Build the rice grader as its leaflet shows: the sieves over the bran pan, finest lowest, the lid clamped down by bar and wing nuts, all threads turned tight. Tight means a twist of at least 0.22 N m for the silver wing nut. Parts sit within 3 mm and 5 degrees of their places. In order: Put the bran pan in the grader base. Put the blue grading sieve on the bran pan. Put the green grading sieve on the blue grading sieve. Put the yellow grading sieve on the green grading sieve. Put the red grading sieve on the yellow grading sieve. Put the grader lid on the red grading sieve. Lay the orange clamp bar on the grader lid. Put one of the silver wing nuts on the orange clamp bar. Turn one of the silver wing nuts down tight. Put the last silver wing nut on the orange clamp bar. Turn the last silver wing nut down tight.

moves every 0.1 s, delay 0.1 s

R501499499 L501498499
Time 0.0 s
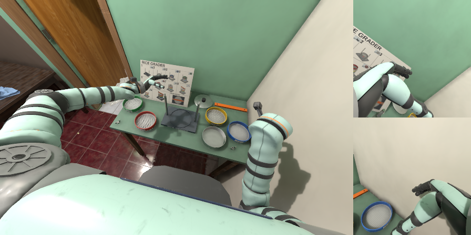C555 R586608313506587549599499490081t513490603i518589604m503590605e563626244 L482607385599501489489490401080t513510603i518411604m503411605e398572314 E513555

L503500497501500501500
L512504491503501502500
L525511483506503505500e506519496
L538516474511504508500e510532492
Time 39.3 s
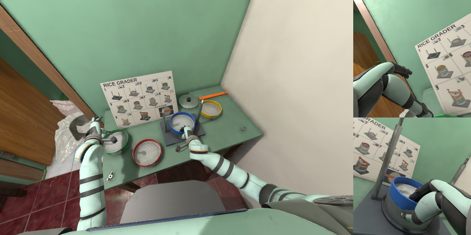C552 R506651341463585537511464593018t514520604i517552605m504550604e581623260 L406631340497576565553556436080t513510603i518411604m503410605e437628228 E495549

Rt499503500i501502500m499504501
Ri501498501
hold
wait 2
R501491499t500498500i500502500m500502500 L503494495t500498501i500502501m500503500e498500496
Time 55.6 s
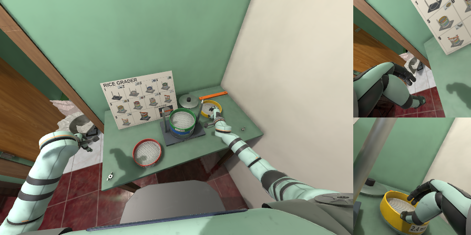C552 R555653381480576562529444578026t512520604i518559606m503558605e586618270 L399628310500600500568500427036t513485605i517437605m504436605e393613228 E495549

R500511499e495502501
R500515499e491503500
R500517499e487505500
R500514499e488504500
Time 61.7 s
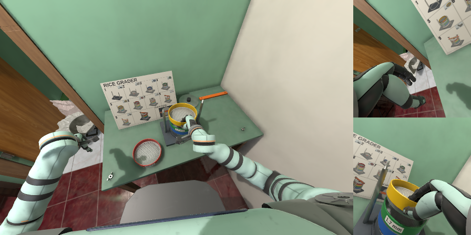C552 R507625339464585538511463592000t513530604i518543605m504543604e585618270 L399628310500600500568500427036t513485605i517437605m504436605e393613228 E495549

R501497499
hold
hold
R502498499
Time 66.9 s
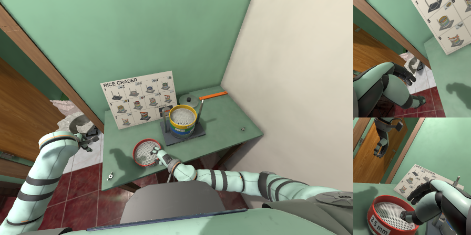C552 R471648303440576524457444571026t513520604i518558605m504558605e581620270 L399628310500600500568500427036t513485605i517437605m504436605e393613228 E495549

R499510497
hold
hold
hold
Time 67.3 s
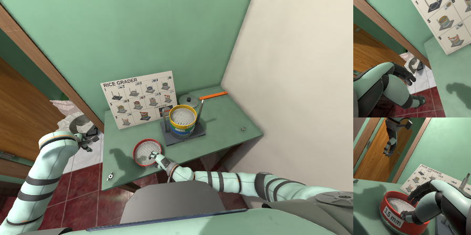C552 R469653301439576522454444569026t513520604i518558605m504558605e579621270 L399628310500600500568500427036t513485605i517437605m504436605e393613228 E495549

R501505500500499500500
R501511500
R501516499
R502518499
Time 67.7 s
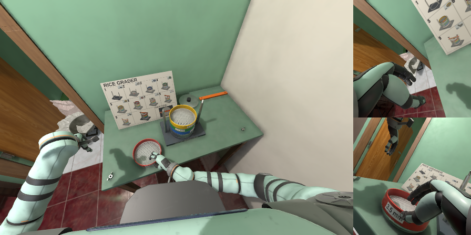C552 R469657302439576521454444569026t513520604i518558605m504558605e579621269 L399628310500600500568500427036t513485605i517437605m504436605e393613228 E495549

R502514499
R501509499
hold
R501500500
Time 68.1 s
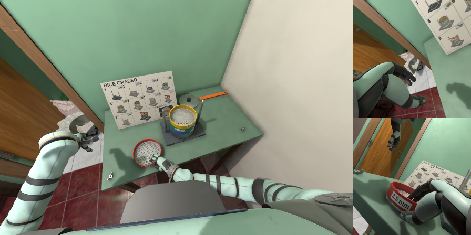C552 R470663301439576521454444569026t513520604i518558605m504558605e577623265 L399628310500600500568500427036t513485605i517437605m504436605e393613228 E495549

hold
Rt500505500i500495500m500495500
hold
Rt500505500
Rt500504500i500495500m500495500
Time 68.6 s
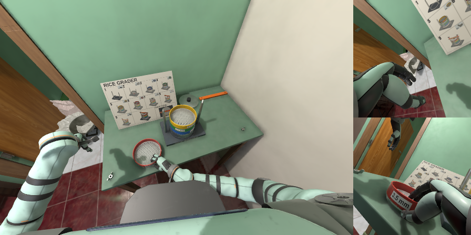C552 R470663302439576521454444569020t513523604i518555605m504555605e577623265 L399628310500600500568500427036t513485605i517437605m504436605e393613228 E495549

Rt500504500i500495500m500495500
Rt500504500i500495500m500495500
Rt500504500i500495500m500495500
Rt499504500i500495500m500495500
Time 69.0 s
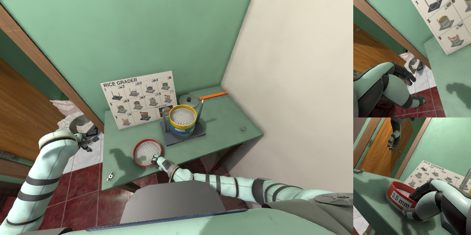C552 R470663302439577521454444569010t513528604i518550605m504550605e577623265 L399628310500600500568500427036t513485605i517437605m504436605e393613228 E495549

R500499499t499499500i500495500m500495500
Ri500498500m500495500
Rt500505498i500496498m500500499
Rt501512497i499493497m500499499
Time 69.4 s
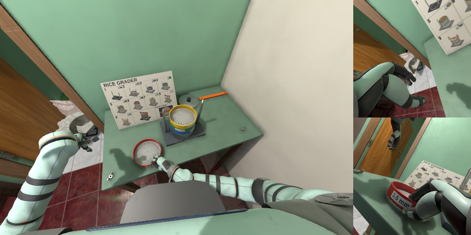C552 R470663301439577521454444569005t513528605i518547606m504544605e577623265 L399628310500600500568500427036t513485605i517437605m504436605e393613228 E495549

Rt502517495i499490496m500498498
hold
R501495500i499490496m500497498e502498505
R501489500i499489496
R501482500
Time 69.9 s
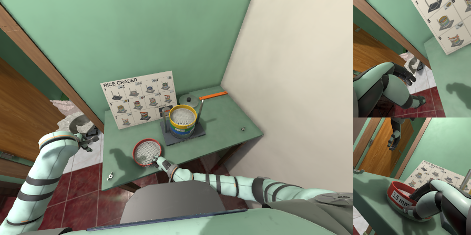C552 R470662302439577521453445569001t513531604i518546605m503544604e577623266 L399628310500600500568500427036t513485605i517437605m504436605e393613228 E495549

R500474499
R501472499
R501478499
R500486499
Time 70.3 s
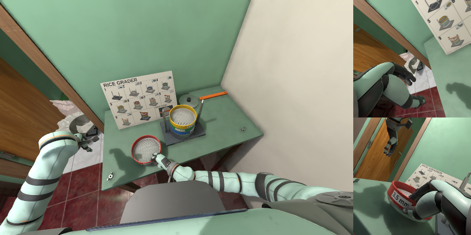C552 R470652301440577521453445569001t513531604i518545605m503543604e580620270 L399628310500600500568500427036t513485605i517437605m504436605e393613228 E495549

Re501498504
R501497499
hold
hold
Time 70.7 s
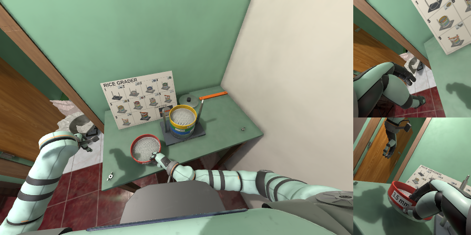C552 R470651301439577521454445569001t513531604i518545605m503543604e580620271 L399628310500600500568500427036t513485605i517437605m504436605e393613228 E495549

R499492504
R496485510500501501500
R493477517500503501500
R491472525500505500500
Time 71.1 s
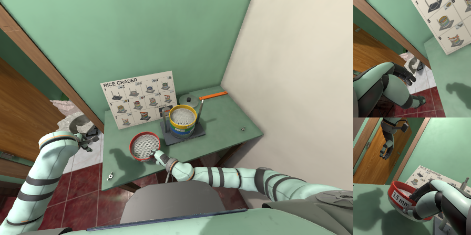C552 R468645306439577522455445570001t513531604i518545605m503543604e578619275 L398628310500600500568500427036t513485605i517437605m504436605e393613228 E495549

R490467531500506500500e485491527
R490464534499506500500e484488529
R491464536499507499500e483488526
R493464536499507499500
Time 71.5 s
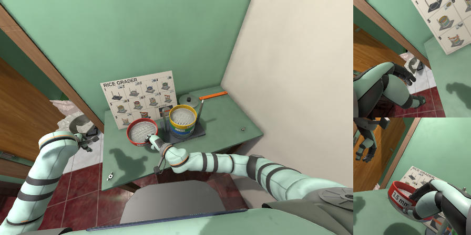C552 R464633319442577525461446575001t513531604i518545605m503543604e573616284 L399628310500600500568500427036t513485605i517437605m504436605e393613228 E495549

R496464536499507500500
R499464537499508500500
R504465537498508500500e489484522
R509466537499508500500e494481522
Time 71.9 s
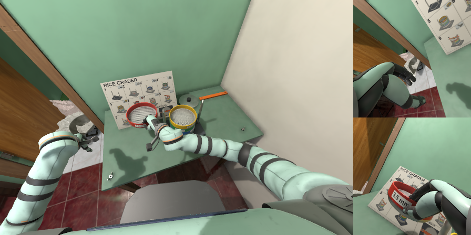C552 R462618336446579529469449580001t513531604i518545605m503543604e566610293 L399628310500600500568500427036t513485605i517437605m504436605e393613228 E495549

R517468536499508500500
R526471533499508500500t500515494m500498499
R535476528499508499500
R541481522499507499500e524488505
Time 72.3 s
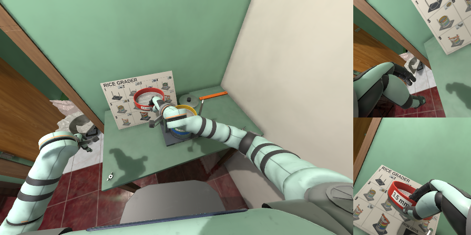C552 R471606352450580533478452585001t513531604i518545605m503543604e567602301 L399628310500600500568500427036t513485605i517437605m504436605e393613227 E495549

R546486514499507500500e531491499
R550491506499507500500e534495492
R550497494499507499500e536500484
R546502483499507499500e534505478
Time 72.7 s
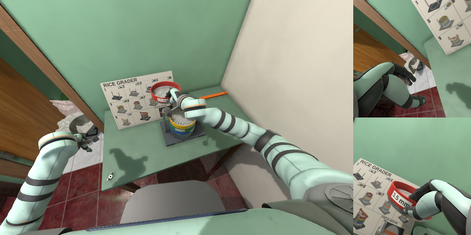C552 R491602357454582535487455588001t513531604i518545605m503544604e580599301 L399628310500600500568500427036t513485605i517437605m504436605e393613227 E495549

R538508472499506499500e530510472
R530514464499505500500e524515467
R520521464500505500500e516517467
R512525470500504499500e509517470
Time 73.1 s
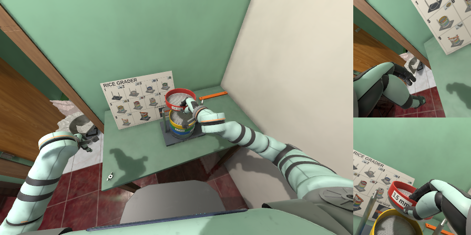C552 R507606345458583538495456590001t513531604i518545605m503544604e594602289 L398628310500600500568500427036t513485605i517437605m504436605e392613227 E495549

R506523481e504511479
R502519492500501500500
R500510497
hold
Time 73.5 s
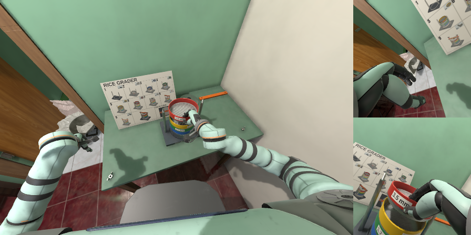C552 R509616339460583539497457590001t513531604i518545605m503544604e597608279 L398628310500600500568500427036t513485605i517437605m504436605e393613228 E495549

hold
hold
hold
R501501499499500500500
R501504499498500500500
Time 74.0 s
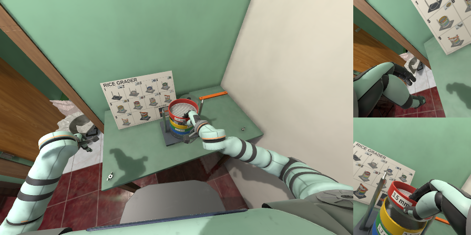C552 R509616338460583538497457590001t513531604i518545605m503544604e596608279 L398628310500600500568500427036t513485605i517437605m504436605e393613228 E495549

R501505499
R501504499
R501504499
R501504499
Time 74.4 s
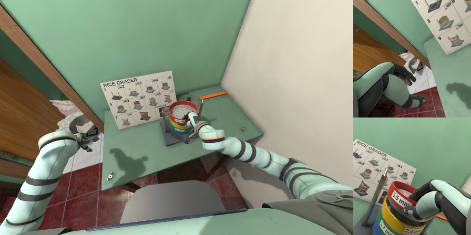C552 R509619338460584536497459591001t513531604i518545605m503544604e597608278 L398628310500600500568500427036t513485605i517437605m504436605e393613228 E495549

R500502501
R500499504
R500498505
R501499504501500500500
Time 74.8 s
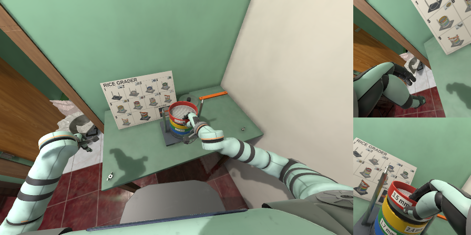C552 R509621340460584536497459591001t513531604i518545605m503544604e596608278 L398628310500600500568500427036t513485605i517437605m504436605e393613228 E495549

R501502501503500500500
R501505498505500500500
R501506497505500500500
R500507496505500500500
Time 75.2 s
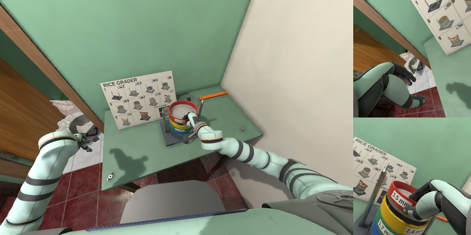C552 R509623341460582540497455589001t513531604i518545605m503544604e597609276 L398628310500600500568500427036t513485605i517437605m504436605e393613228 E495549

R500507496506500500500e501502493
R501506497505500500500t501511497i499492497m500499500
R501504498t500504499i500497499
Rt500499500i500501500m500501500
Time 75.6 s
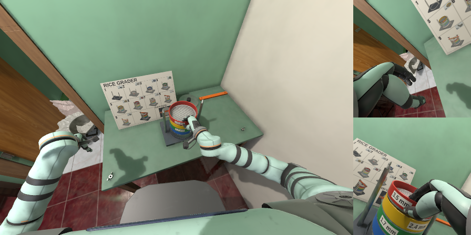C552 R509626340460580545497450586001t513531604i518545605m503544604e597610274 L398628310500600500568500427036t513485605i517437605m504436605e393613228 E495549

R500499499501500500500t500499500i500502500
Rt500498500i500502500m500502500
Rt500498500i500502500m500503500
Rt500494500i500507500m500507500
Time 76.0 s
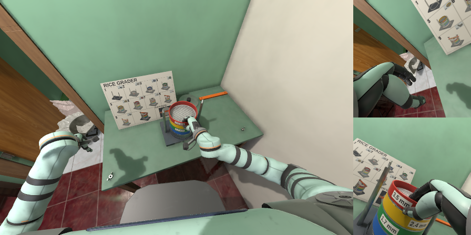C552 R509627340460579546497449586004t513529605i518547606m503545604e597610274 L398628310500600500568500427036t513485605i517437605m504436605e392613228 E495549

R501498499t500491500i500509500m500510501
Rt500494500
Rt500497500
Rm500503500
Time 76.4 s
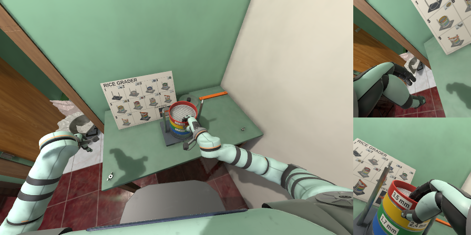C552 R509627340460579546497449586020t512522605i518555606m503554605e597610274 L398628310500600500568500427036t513485605i517437605m504436605e393613228 E495549

hold
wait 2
R500491499t500495500i500505500m500505500
R501482499t500490500i500510500m500510500
R503473499498499502500t500486500i500514500m500514500
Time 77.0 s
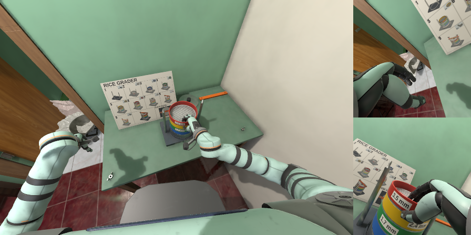C552 R509625340460579546497449586024t512521605i518557606m503558605e597610274 L398628310500600500568500427036t513485605i517437605m504436605e393613228 E495549

R505466502495499504500e507488514
R510464514494501506500e507483520
R514468526494505506500e505483520
R516477530496509505500
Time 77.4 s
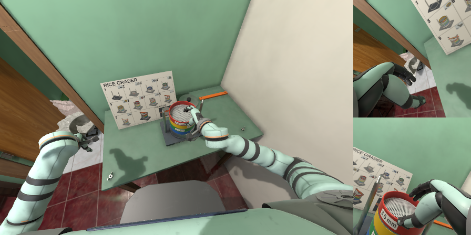C552 R511612343456580541500454589050t512508605i518571606m503571605e599605280 L398628310500600500568500427036t513485605i517437605m504436605e393613228 E495549

R516487529499511503500
R513493522501509501500
R509495515501505500500
R505496507
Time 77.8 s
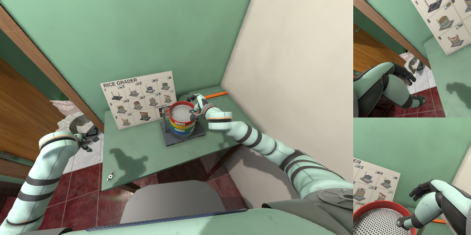C552 R517606355457579544514457589052t512507605i518571606m503571605e598603284 L398628310500600500568500427036t513485605i517437605m504436605e393613228 E495549

R502497501501501500500
hold
hold
R500499499
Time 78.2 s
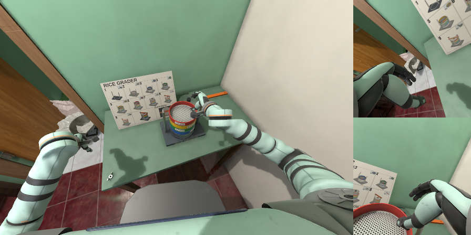C552 R519605357458579546516457589052t512507605i518571606m503571605e598603285 L398628310500600500568500427036t513485605i517437605m504436605e392613228 E495549

hold
R500499499
R500500499
hold
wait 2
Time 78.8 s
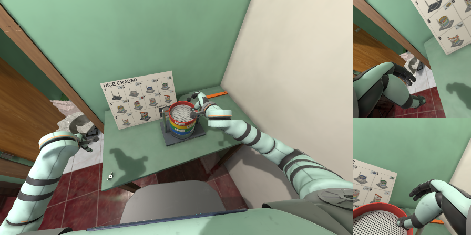C552 R518606357458579546516457589052t512507605i518571606m503571605e598603285 L398628310500600500568500427036t513485605i517437605m504436605e393613228 E495549

B501497504
B503488514
B505476529
B509464543
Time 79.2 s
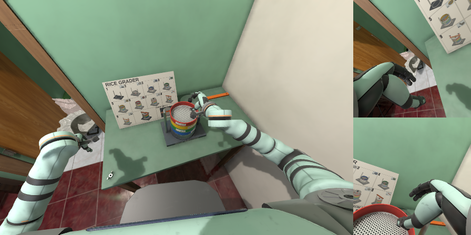C552 R519606358459579546515456589052t512507605i518571606m503571605e599603284 L399629311501600500568499427036t513485605i517437605m504436605e394613229 E495549

B512454555
B514447563
B515442568
B516442569
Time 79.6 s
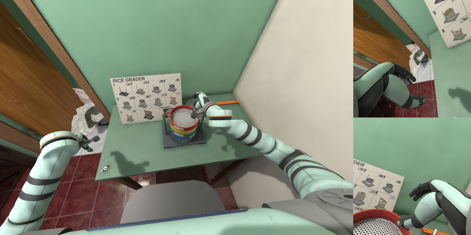C552 R519606358458578546516457589052t512507605i518571606m503571605e596603282 L399628311500600500568500427036t513485605i517437605m504436605e389613231 E495549

B516444568
B514450561
B511458551
B508468538
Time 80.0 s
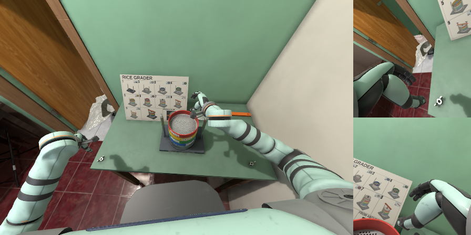C552 R518606357458578546516457589052t512507605i518571606m503571605e595603282 L398628310500600500568500427036t513485605i517437605m504436605e389613229 E495549

B504479524
hold
hold
hold
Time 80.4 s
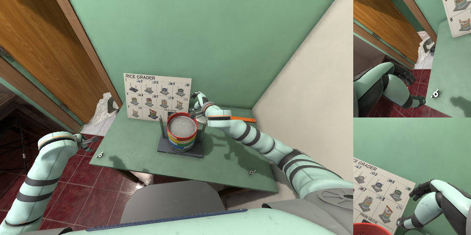C552 R517606357458578546516457589052t512507605i518571606m503571605e595603284 L397628310500600500568500427036t513485605i517437605m504436605e391613227 E495549

hold
hold
hold
hold
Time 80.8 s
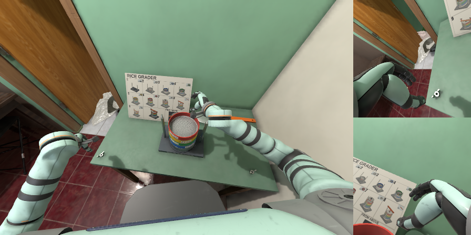C552 R519606357458579546516457589052t512507605i518571606m503571605e598603285 L399628310500600500568500427036t513485605i517437605m504436605e393613228 E495549

hold
hold
hold
R504497503499500501500
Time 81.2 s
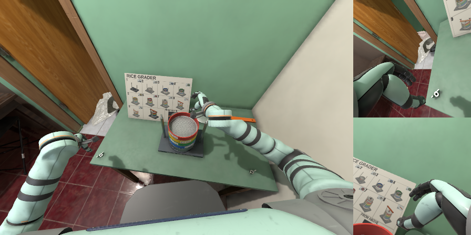C552 R519606357458579546516457589052t512507605i518571606m503571605e598603285 L399628310500600500568500427036t513485605i517437605m504436605e393613228 E495549

R508497508498501502500
R514507514495503503500
R519519519493505504500
R524527522491506505500
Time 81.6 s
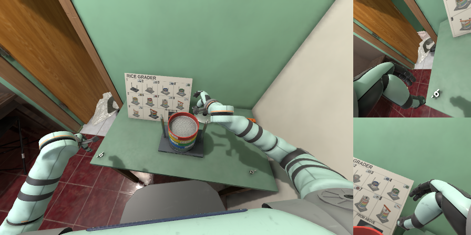C552 R523608362457580542520462591052t512507605i518571606m503571605e599602285 L398628310500600500568500427036t513485605i517437605m504436605e392613228 E495549

R527530524490508507500
R528530524490510508500e502499500
R528530523491511507500e499499502
R528532523492512507500
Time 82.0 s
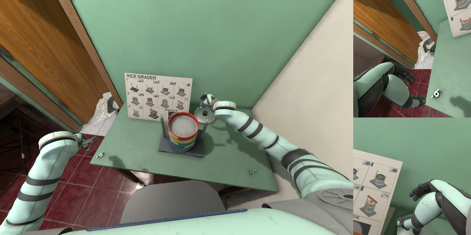C552 R536624374453581536537481591052t512507605i518571606m503571605e600601284 L398628310500600500568500427036t513485605i517437605m504436605e392613228 E495549

R527533522493513507500
R525535521494514507500
R523535519495514506500
R518535515496513505500
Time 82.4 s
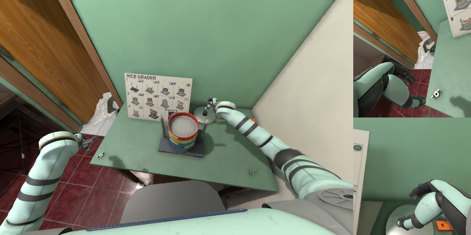C552 R546638383451579537553494584052t512507605i518571606m503572605e597604285 L398628310500600500568500427036t513485605i517437605m504436605e392613228 E495549

R513534511497511504500e483508504
R508526507499508502500
R504517503500504501500
R501509500
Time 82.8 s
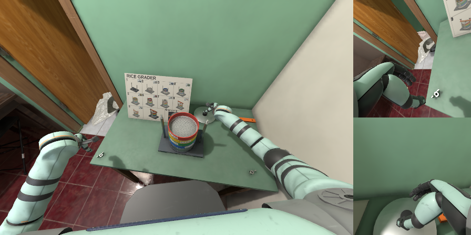C552 R551651388452578540565500576052t512507605i518571606m503572605e590607286 L398628310500600500568500427036t513485605i517437605m504436605e392613227 E495549

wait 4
R501498499
hold
hold
hold
R501504499500501500500
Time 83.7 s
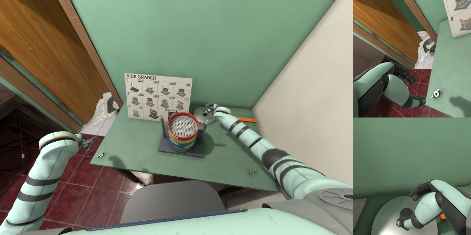C552 R551653388452578541565500576052t512507605i518571606m503572605e589608286 L398628310500600500568500427036t513485605i517437605m504436605e392613227 E495549

R501511500
R500516500
R500518499
R500515498
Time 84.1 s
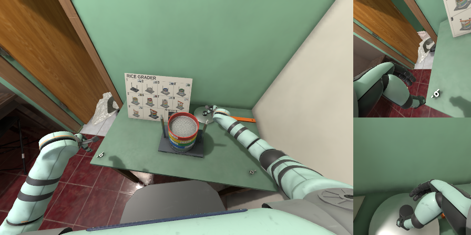C552 R551658388453578541566500575052t512507605i518571606m503572605e586609286 L398628310500600500568500427036t513485605i517437605m504436605e392613228 E495549

R500509498
R500503499
R501500499
hold
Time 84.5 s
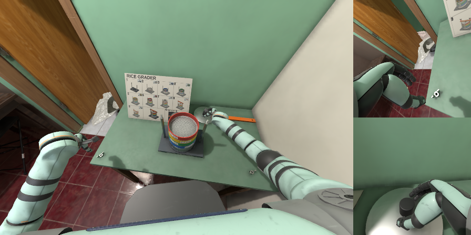C552 R551663388453578541566500575052t512507605i518571606m503571605e584610286 L398628310500600500568500427036t513485605i517437605m504436605e393613228 E495549

Rt500504500i500498500m500497500
Rt500506500i500496500m500495500
hold
Rt500505500i500496500m500495500
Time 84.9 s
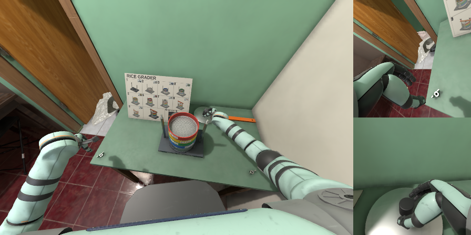C552 R551663388453578541566500575046t512511605i518569606m504569605e584610286 L398628310500600500568500427036t513485605i517437605m504436605e393613228 E495549

Rt500504500i500495500m499495500
Rt500504500i500495500m499495500
Rt500504500i500494500m499495500
Rt500504500i500494500m500495500
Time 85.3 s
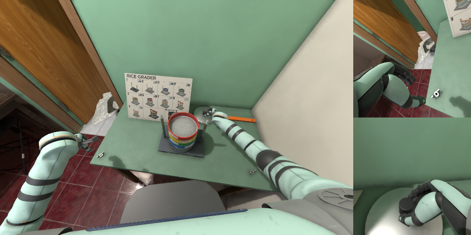C552 R551663388453578541566500575036t513516605i518564606m504565605e584610286 L398628310500600500568500427036t513485605i517437605m504436605e393613228 E495549

Rt500504500i500494500m500495500
Rt500504500i500494500m500495500
Rt500499500i500499500
Rm500496500
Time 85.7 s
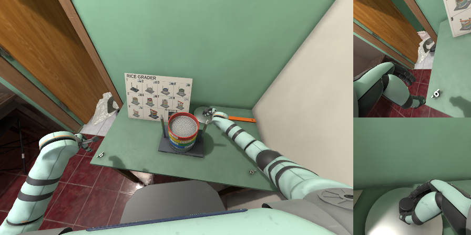C552 R551663388453578541566500575029t513518605i518559606m504560605e584610286 L398628310500600500568500427036t513485605i517437605m504436605e392613228 E495549

Rm500496500
Rm500496500
Rm500496500
Rt501509498i500493498m500499499
Rt501518496i499488497m500497499
Rt502524493i499484495m500494497
R500498500t501516496i499490497m500496498
R500493500m500496499
